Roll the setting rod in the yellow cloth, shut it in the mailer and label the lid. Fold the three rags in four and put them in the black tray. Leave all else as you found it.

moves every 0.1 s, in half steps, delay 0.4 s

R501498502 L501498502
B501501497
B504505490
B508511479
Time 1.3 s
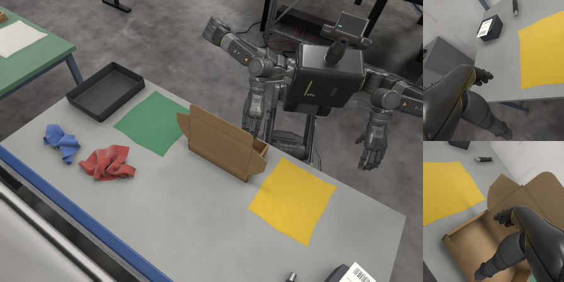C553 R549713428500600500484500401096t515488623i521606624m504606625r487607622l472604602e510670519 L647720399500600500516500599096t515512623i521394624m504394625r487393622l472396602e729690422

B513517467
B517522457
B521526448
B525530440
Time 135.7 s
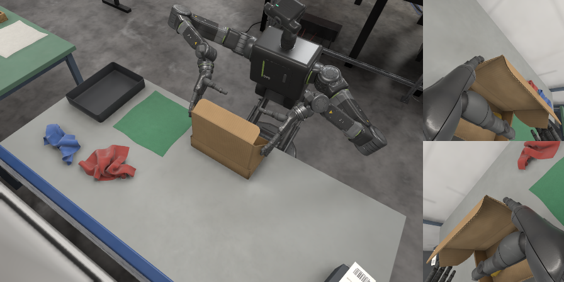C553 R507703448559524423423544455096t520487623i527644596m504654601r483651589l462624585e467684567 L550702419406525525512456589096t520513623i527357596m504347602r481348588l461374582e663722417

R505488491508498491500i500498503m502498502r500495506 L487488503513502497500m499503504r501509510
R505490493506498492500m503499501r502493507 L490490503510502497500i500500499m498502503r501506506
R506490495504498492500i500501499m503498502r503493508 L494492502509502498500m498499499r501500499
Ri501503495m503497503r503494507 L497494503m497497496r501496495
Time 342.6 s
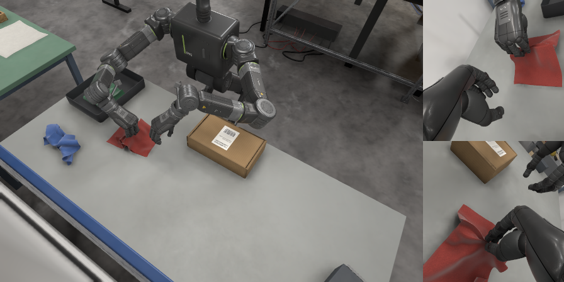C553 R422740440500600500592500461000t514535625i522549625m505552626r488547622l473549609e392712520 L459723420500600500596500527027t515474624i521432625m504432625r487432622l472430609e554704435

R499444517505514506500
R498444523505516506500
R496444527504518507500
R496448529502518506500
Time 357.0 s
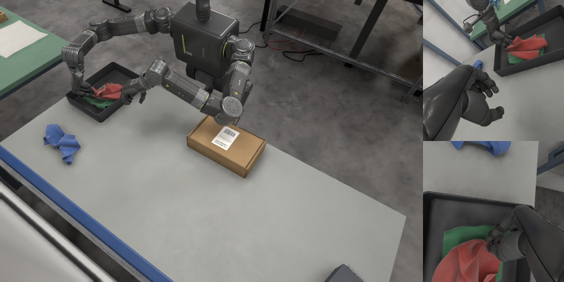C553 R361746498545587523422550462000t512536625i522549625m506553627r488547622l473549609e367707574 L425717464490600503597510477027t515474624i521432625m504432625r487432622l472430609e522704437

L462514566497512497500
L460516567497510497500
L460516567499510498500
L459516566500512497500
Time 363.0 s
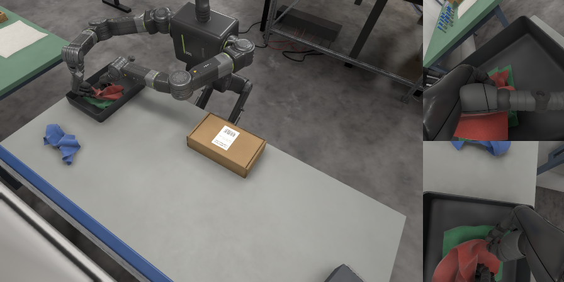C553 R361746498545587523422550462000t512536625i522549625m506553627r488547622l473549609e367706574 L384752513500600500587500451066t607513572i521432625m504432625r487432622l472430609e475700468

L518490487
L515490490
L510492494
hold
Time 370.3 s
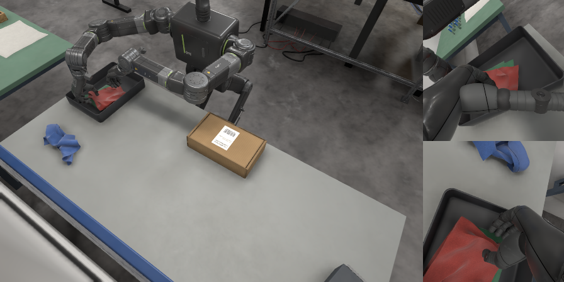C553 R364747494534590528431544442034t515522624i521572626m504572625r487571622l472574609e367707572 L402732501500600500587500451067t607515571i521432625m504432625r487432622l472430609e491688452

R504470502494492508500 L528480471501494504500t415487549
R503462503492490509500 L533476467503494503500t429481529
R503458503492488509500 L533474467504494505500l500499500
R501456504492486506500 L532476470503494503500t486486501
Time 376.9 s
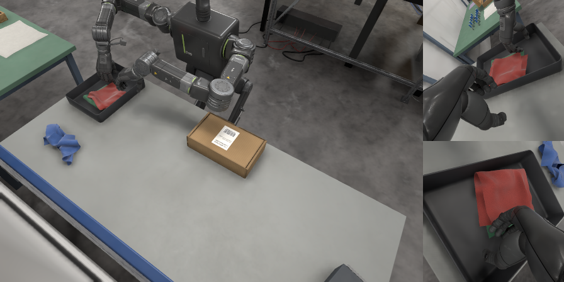C553 R379748536504595530489531405034t515522624i521572626m504572625r487571622l472574609e380691622 L417720484492600504592509462050t515485625i521420625m504421625r487420622l472418609e513686439

R490452466496516501500
R488456455496516501500
R486460449494514502500
R487470453496512501500
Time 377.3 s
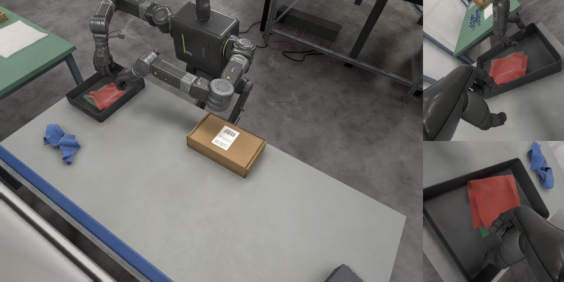C553 R379738535505596529484529406034t515522624i521572626m504572625r487571622l472574609e379691622 L417720484492600504592509462050t515485625i521420625m504421625r487420622l472418609e513686439

R492478465497510500500
R497488481498506501500
hold
hold
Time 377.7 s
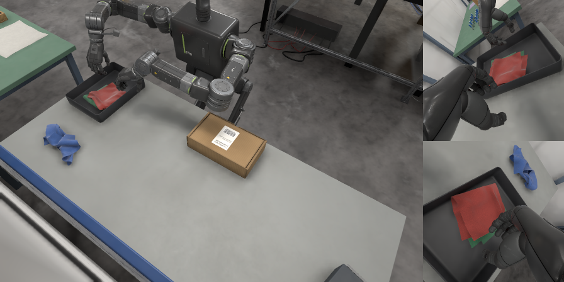C553 R376729526507597525473526407034t515522624i521572626m504572625r487571622l472574609e374695612 L417720484492600504592509462050t515485625i521420625m504421625r487420622l472418609e513686439

hold
hold
hold
hold
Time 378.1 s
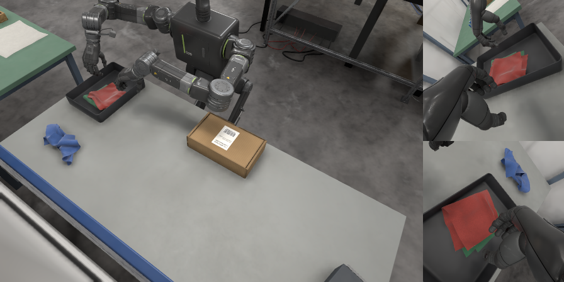C553 R374726522508597523468524408034t515522624i521572626m504572625r487571622l472574609e372697607 L417720484492600504592509462050t515485625i521420625m504421625r487420622l472418609e513686439

R503498500
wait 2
R503502500498500501500t500495500i500505500m500505500r500506500l500505500
R504504499494500502500t500489500i500511500m500511500r500511500l501508500
R507508499491500502500t500484500i500516500m500516500r500516500l500515500
R509510498490500503500t500482500i500517500m500517500r500516500l500516498
R510514499488500505500t500481500i500518500m500518500r500518500l499515496
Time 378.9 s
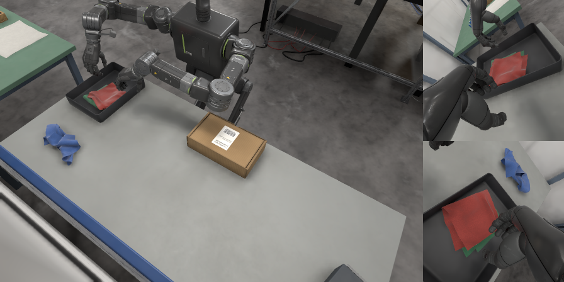C553 R374727522508597523468524408034t515522624i521572626m504572625r487571622l472574609e372697607 L417720484492600504592509462050t515485625i521420625m504421625r487420622l472418609e513686439

R509514498487500506500t500484500m500515500r500515500l500512495
R509514498488500505500
R510512497488502505500i500504500
R509512498488502505500
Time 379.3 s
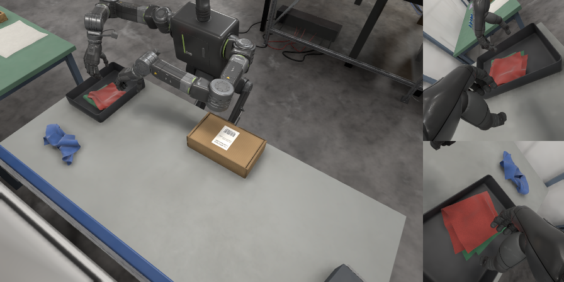C553 R375729521506598518468519407065t515508625i521587626m504587626r487587622l473589609e373697610 L417720484492600504592509462050t515485625i521420625m504421625r487420622l472418609e513686439

R509514498488500505500r500501500
R509514498487500503500
R510514499487500503500
R509512498487500506500
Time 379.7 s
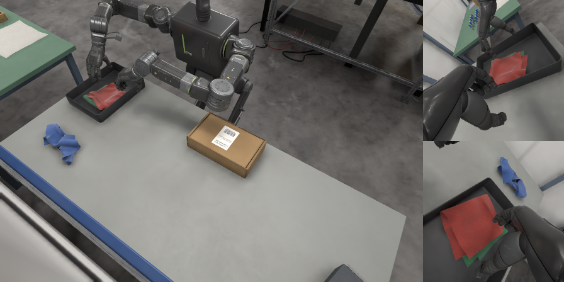C553 R376732520503600509467510406094t515492624i521600626m504602626r487602622l472601604e376695616 L417720484492600504592509462050t515485625i521420625m504421625r487420622l472418609e513686439

R512514498488500505500
R510512497488502505500
R509514498488500505500
R509514498488500505500
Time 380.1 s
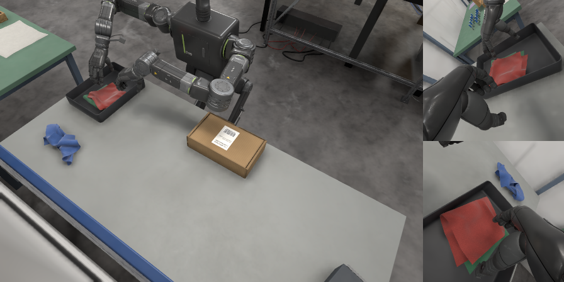C553 R377735519500600500467501406094t515492624i521600626m504602626r487603622l473601604e378692620 L417720484492600504592509462050t515485625i521420625m504421625r487420622l472418609e513686439

R509514498487500503500e511494517
R509514498487502503500e510498515
R509514498488502505500
R509514498488500505500
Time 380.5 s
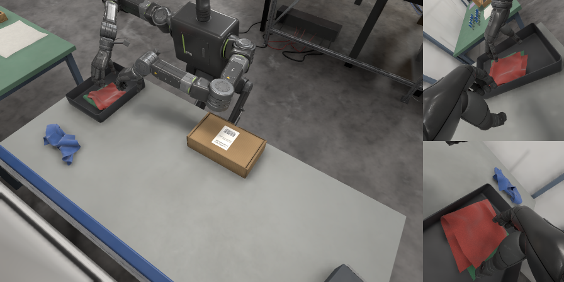C553 R379739518497600492467491406094t515492624i521600626m504602626r487603622l473601604e380690624 L417720484492600504592509462050t515485625i521420625m504421625r487420622l472418609e513686439

R510514497488500505500
R509510498490500503500
R507506499493500504500
hold
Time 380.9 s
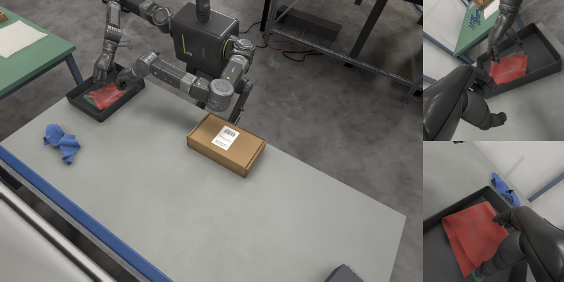C553 R380742518494598483466482408094t515492624i521600626m504602626r487603622l473601604e382689626 L417720484492600504592509462050t515485625i521420625m504421625r487420622l472418609e513686439

R504500499
hold
hold
R500502500
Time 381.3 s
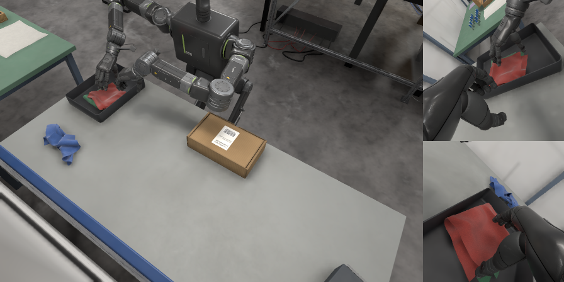C553 R381745517491597476467475409094t515492624i521600626m504602626r487603622l473601604e383688627 L417720484492600504592509462050t515485625i521420625m504421625r487420622l472418609e513686439

R500508500
R501516502
R501522502
R498524501
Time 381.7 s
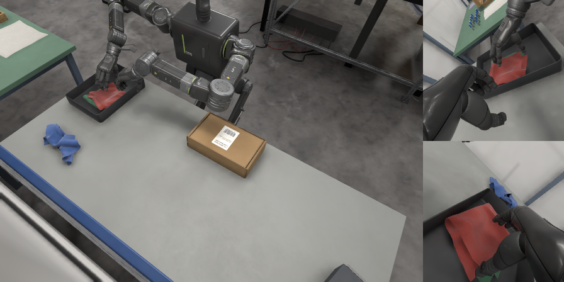C553 R381745517491597476467474409094t515492624i521600626m504602626r487603622l473601604e383688627 L417720484492600504592509462050t515485625i521420625m504421625r487420622l472418609e513686439

R498524501
R498520501
R500512500
R502504499
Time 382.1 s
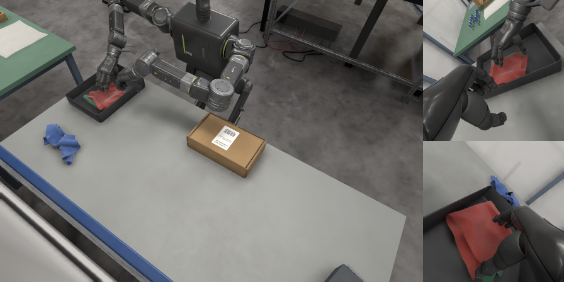C553 R381748517491597476467474409094t515492624i521600626m504602626r487603622l473601604e383689627 L417720484492600504592509462050t515485625i521420625m504421625r487420622l472418609e513686439

hold
hold
R500500500
R496500501
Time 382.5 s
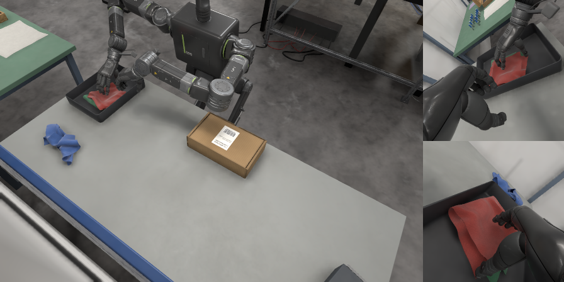C553 R380753517491597476467474409094t515492624i521600626m504602626r487603622l473601604e382690626 L417720484492600504592509462050t515485625i521420625m504421625r487420622l472418609e513686439

R490498501
R487498500
R484498500
R487498500
R487498500t499501500
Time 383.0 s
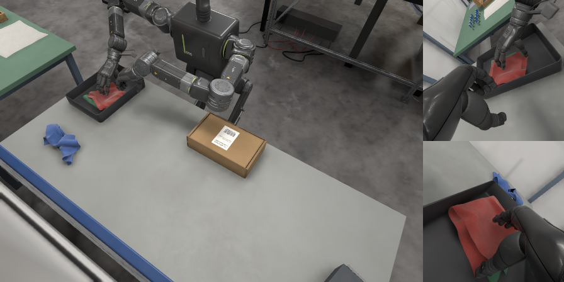C553 R380753517491597476467475409095t516491624i521600626m504602626r487603622l473601604e382690626 L418720484492600504592509462050t515485625i521420625m504421625r487420622l472418609e513686439

R487498500
R490498501
R494496500t499500500
hold
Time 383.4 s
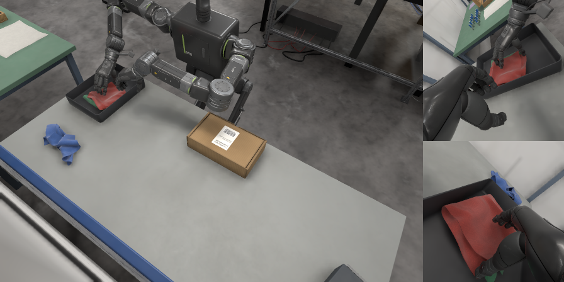C553 R377753517491597476467474409095t516491624i521600626m504602626r487603622l473601604e382689626 L417720484492600504592509462050t515485625i521420625m504421625r487420622l472418609e513686439

R500498500t499500500
hold
hold
R503484503t500503500m500498499r500498500
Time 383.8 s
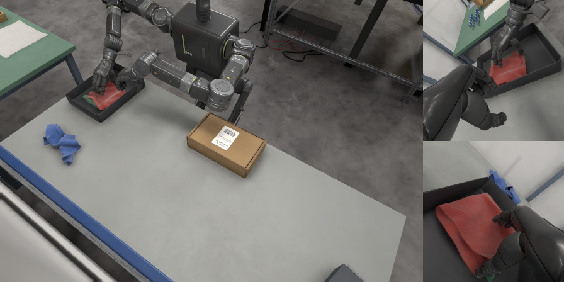C553 R375753517491597476467474409094t515492624i521600626m504602626r487603622l473601604e382689626 L417720484492600504592509462050t515485625i521420625m504421625r487420622l472418609e513686439

R504470505t500509500i500496499m500492499r500492500l500497502
R501450502506502498500t500512500i500492499m500488500r500489500l500494503
R503440497515504493500t500512500i500491499m500487500r500489500l500493504
R501436492524504491500t500505500i500491500m500494501r500489500l500490504
R500436487528504490500t500505500i500495500m500495500r500496500l500491502
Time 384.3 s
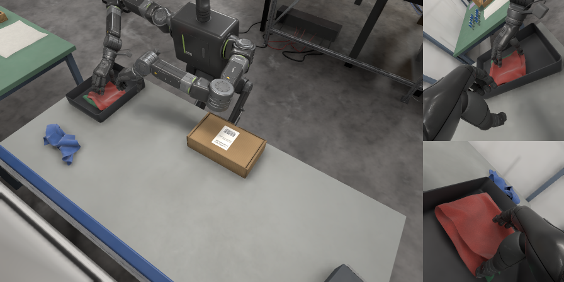C553 R375753517491597476467474409094t515492624i521600626m504602626r487603622l473601604e383689627 L417720484492600504592509462050t515485625i521420625m504421625r487420622l472418609e513686439

R497434481528506490500i500495500m500497500r500496500
R498436478527506488500t500501500i500501500m500499500
R498446478524504491500t500507500i500497500m500498500
R499460483518502493500t500501500i500498500
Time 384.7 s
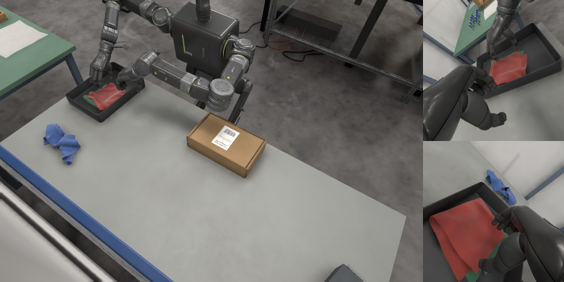C553 R374741518494599485464484408069t515506624i521590625m504588625r487589622l473593608e382689626 L418720485492600504592509462050t515485625i521420625m504421625r487420622l472418609e513686439

R499478490510502497500t500504500i500497500
Rt500498500
hold
hold
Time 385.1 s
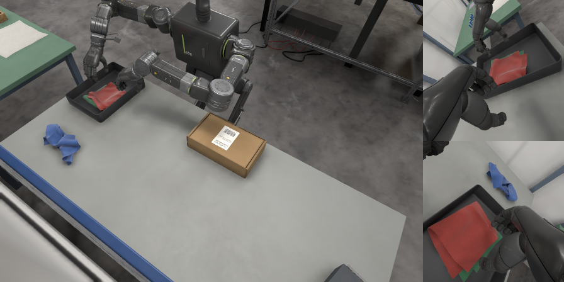C553 R374729514502600504460504408063t515508624i521587626m504586625r487586622l473587609e374697611 L417720484492600504592509462050t515485625i521420625m504421625r487420622l472418609e513686439

R496498483498494501500t500503500i500498500m500497500r500497500l500496500 L502498490498498501500
R489498465500486503500t500509500i500492500m500492500r500492500l500490500 L502498477500496500500
R482498442498478504500t500511500i500488500m500488500r500488500l500494500e484514443 L503498463500494500500
R476498428497472505500t500504500i500498500m500499500r500494500l500496500e484516438 L504498455500492500500
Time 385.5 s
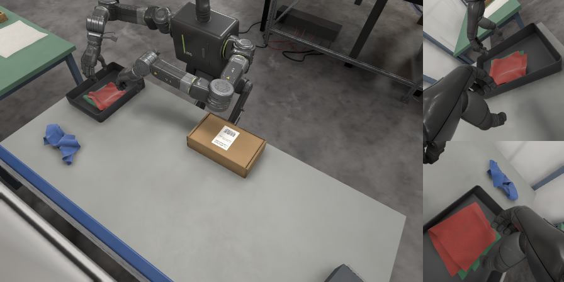C553 R373727513504600508460509409059t515510624i521584626m504585625r487585622l473587609e372699606 L417720484492600504592509462050t515485625i521420625m504421625r487420622l472418609e513686439

R474498423497470505500t501514498i500493499m500496499r500495500l500496500e485518429 L503498451500492500500
R475498424498470507500t500502500i500497500m500497500e488518427 L503498451500492500500
R477496426498468507500t500505499i500494499m500496499e492516428 L501498452500492500500
R476496428495468507500t501513497i500490498m500493499e496510430 L503496453498492501500
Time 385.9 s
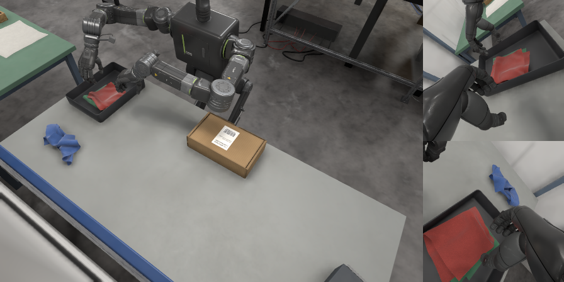C553 R371727507502600508468508406046t515516625i521578626m504577625r487578622l473579609e370701600 L417720480492600503593509465050t515485625i521420625m504421625r487420622l472418609e514686439

R479496431495470507500t500501500i500499500m500500501 L503498453498492501500
R480498433497470505500t500495501i500503501m500500501 L504498452500492500500
R482498435497470505500t499490502 L503498451500492500500
R481500437495468507500 L503498451500492500500
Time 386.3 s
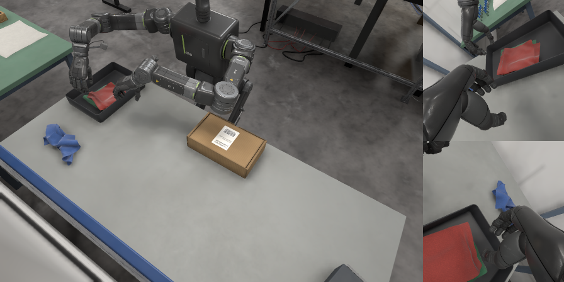C553 R365727490496600507490506401034t515523624i521572625m504573625r487574622l473575609e367704584 L417720470492600503595508470050t515485625i521420625m504421625r487420622l472418609e518687438

R482508442494468508500 L503498453500494500500
R484514443492468509500 L503498453500494500500
R484522443492468509500 L503498453498492501500
R484530443494468508500 L503496451498492501500
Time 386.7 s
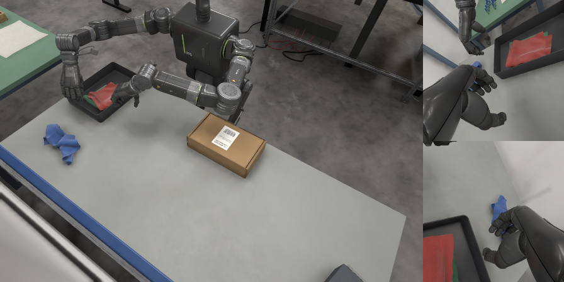C553 R360727476492600503512504401034t515523624i521572625m504572625r487573622l473575609e367706569 L417720460492600502597509476050t515485625i521420625m504421625r487420622l472418609e520688437

R486536446494468508500 L503496451500492500500e500496500
R488542448492466506500 L504498452500492500500e500496500
R487546451492468506500 L503498453498492501500e500498500
R487546453494468508500 L502498456500492500500
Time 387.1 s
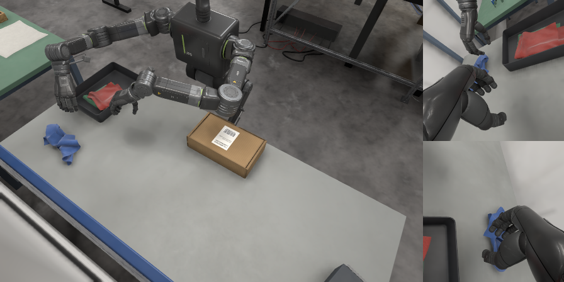C553 R356730463487599496535501406036t515521624i521572625m504572625r487573622l473575609e370707557 L417721450492600502598508481050t515485625i521420625m504421625r487420622l472418609e521689437

R492538462494474508500 L502498462500494500500
R495526473495482507500 L502496472500496500500
R498512488497490505500
R500502497 L503496497
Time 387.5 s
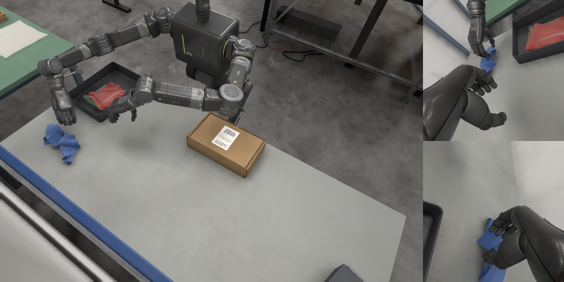C553 R352739452485598488555498417036t515521624i521572625m504572625r487573622l473575609e375708544 L418720439492600501599508486050t515485625i521420625m504421625r487420622l472418609e522688437

hold
hold
hold
hold
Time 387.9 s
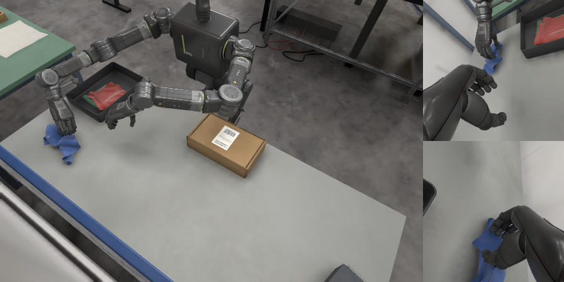C553 R350746445483597483567498426036t515521624i521572625m504572625r487573622l473575609e380707534 L418720433492600501599508489050t515485625i521420625m504421625r487420622l472418609e521689437

R504496502
hold
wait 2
R504502502
R504510502
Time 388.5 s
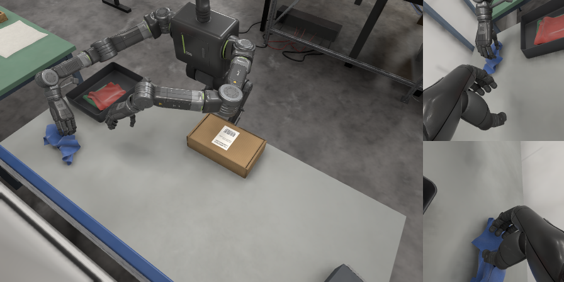C553 R350746445483597482567499426036t515521624i521572625m504572625r487573622l473575609e380707534 L418720433492600501599508489050t515485625i521420625m504421625r487420622l472418609e521689437

R503518500
R502522499
R502522499
R502522499500500500500
R502524499
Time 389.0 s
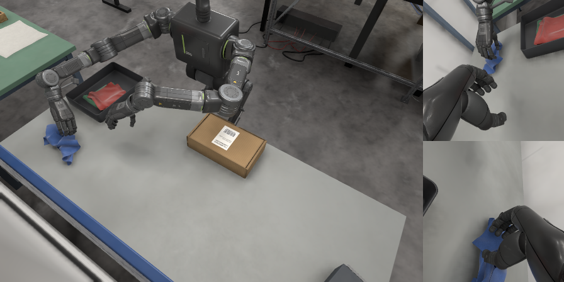C553 R350747445483597483567499426036t515521624i521572625m504572625r487573622l473575609e380708534 L418720433492600501599508489050t515485625i521420625m504421625r487420622l472418609e521689437

R502524499
R502518499
R502512499
R501506502
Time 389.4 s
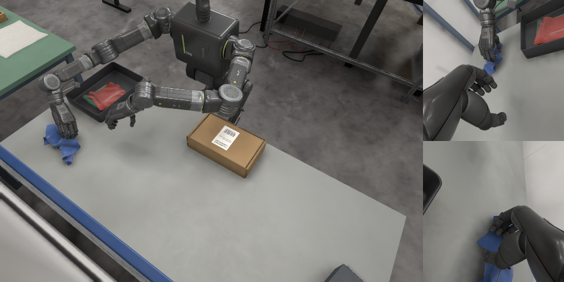C553 R350752445483597483567498426036t515521624i521572625m504572625r487573622l473575609e381709533 L418720433492600501599508489050t515485625i521420625m504421625r487420622l472418609e521689437

hold
hold
hold
Rt500506500i500495500m500495500r500494500l500495500
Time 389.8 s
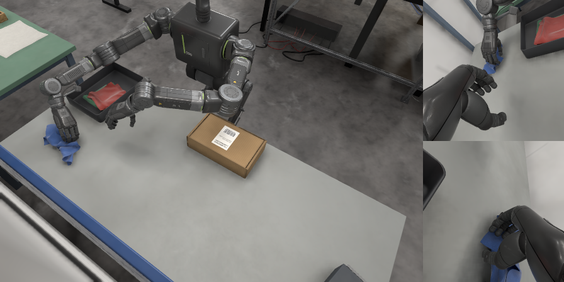C553 R350757444483597483567498426036t515521624i521572625m504572625r487573622l473575609e382711531 L418720433492600501599508489050t515485625i521420625m504421625r487420622l472418609e521689437

hold
Ri500494500m500495500r500494500l500495500
R501498502499500498500t500505500i500494500m500495500r500494500l500495500
Rt500504500i500494500m500495500r500494500
Rt500504500i500494500m500495500r500494500l500495500
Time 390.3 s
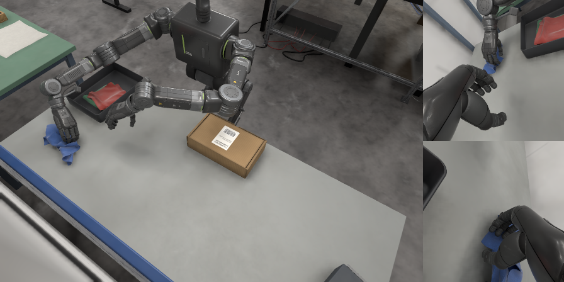C553 R350757444483597483567498426035t515522624i521572626m504571625r487572622l473574609e382711531 L418720433492600501599508489050t515485625i521420625m504421625r487420622l472418609e521689437

Rt500504500i500494500m500495500r500494500l500496500
R504498502502500499500t500504500i500494500m500495500r500494500l500496500
Rt500504500i500494500m500495500r500494499l500496500
R504498502499500498500t500505500i500493500m500495500r500494499l500496500
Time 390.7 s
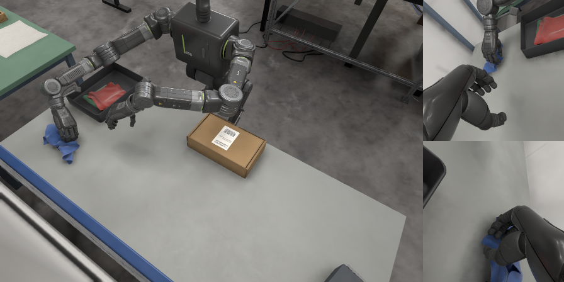C553 R349757444484597482567497426020t515529624i521565626m504564625r487564622l473567609e383710531 L418720433492600501599508489050t515485625i521420625m504421625r487420622l472418609e521689437

R503498503t500505500i500493500m500495500r500494500l500496500
Rt500505500i500493499m500494500r500495500l500496500
Rt500505500i500492498m500494500r500495500l500496500
Rt500506500m500494500r500495500l500496500
